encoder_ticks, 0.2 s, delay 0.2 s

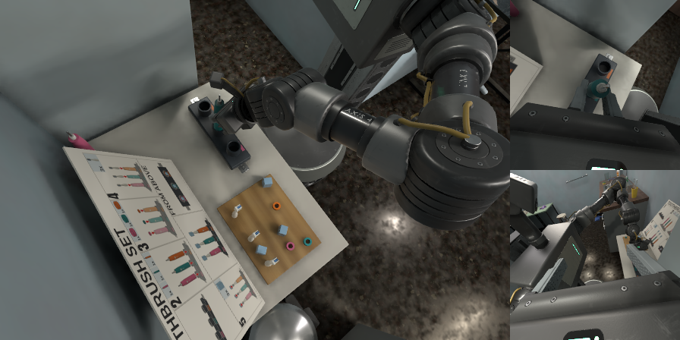R joints 94 43 -28 114 -65 53 -75, 350 -138 1288, -28 89 -35, 96 29 -5, 110. L joints 111 41 -122 125 -33 -8 -74, 497 136 888, 27 -51 -82, -89 -46 0, 26. Torso joints 634. Base. Camera 643 472 1500, -25 -26 -93, -90 43 12
3114,2540,1729,3339,1308,2652,1197,110,3312,2513,657,3469,1676,1961,1207,26,634,0,0,2048

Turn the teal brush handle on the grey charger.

3114,2541,1729,3338,1307,2653,1196,110,3309,2502,647,3351,1695,2212,917,0,634,0,0,2048
